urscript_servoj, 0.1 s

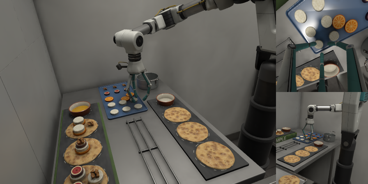R joints 51 60 -62 93 -110 84 3, 490 -318 52, 0 0 -100, -89 -45 0, 46, tips 0 -30 199, 25 15 199, -25 14 199. Torso joints 531. Base. Camera 757 447 499, -30 -84 -45, -93 37 -7
servoj([0.8857, 1.0405, -1.0861, 1.6270, -1.9117, 1.4689, 0.0541])
rq_move(188)
set_thumb([0.000, -0.030, 0.199])
set_index([0.025, 0.015, 0.199])
set_middle([-0.025, 0.014, 0.199])
set_torso([0.531])
set_base([0.000, 0.000, 0.0000])

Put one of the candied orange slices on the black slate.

servoj([0.8634, 1.1005, -1.0599, 1.5872, -1.8798, 1.4444, 0.1072])
rq_move(166)
set_thumb([0.000, -0.037, 0.199])
set_index([0.032, 0.019, 0.199])
set_middle([-0.032, 0.019, 0.199])
set_base([0.000, 0.000, 0.0001])
